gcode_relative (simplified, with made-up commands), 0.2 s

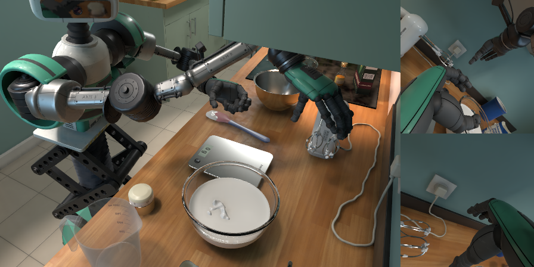R 748 -145 248, 19 -11 -98, 86 -46 22, 96, tips 15 -13 123, 21 104 125, 4 106 125, -13 107 122, -27 101 104. L 529 -77 214, 22 -98 0, -98 -22 0, 52, tips 15 -13 124, 24 -80 126, 7 -80 126, -10 -40 66, -21 -39 60. Base. Camera 662 -740 632, -24 76 -61, 95 30 0

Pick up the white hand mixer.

T2 G91 G1 X0.0 Y0.0 Z0.0 A0.0 B0.0 C0.0 S52.1
M100 (base) 14.0 -11.4 6.6
